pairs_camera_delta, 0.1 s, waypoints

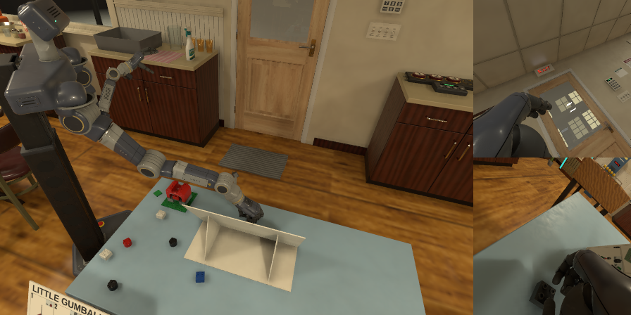R 60 270 1168, -3 79 62, 99 13 -11, 12, tips 17 28 106, 17 66 108, 6 43 74, -10 40 66, -21 39 60. L -470 -544 1506, 68 -7 73, -31 88 37, 96, tips 15 12 123, 21 -106 124, 4 -106 125, -13 -107 122, -28 -104 102. Base. Camera 955, 3 -79 -61

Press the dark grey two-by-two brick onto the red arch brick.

R: position x=+1 y=+1 z=+1 rotation rx=-0.1 ry=+0.1 rz=-0.2 grip=+1 thumb thumb_x=+0 thumb_y=+0 thumb_z=+0 index index_x=+0 index_y=+0 index_z=+0 middle middle_x=+0 middle_y=+0 middle_z=+0 little little_x=+0 little_y=+0 little_z=+0 | L: position x=-1 y=+0 z=+0 rotation rx=-0.2 ry=+0.0 rz=+0.3 | base forward=+0 left=+0 turn_left=+0.0
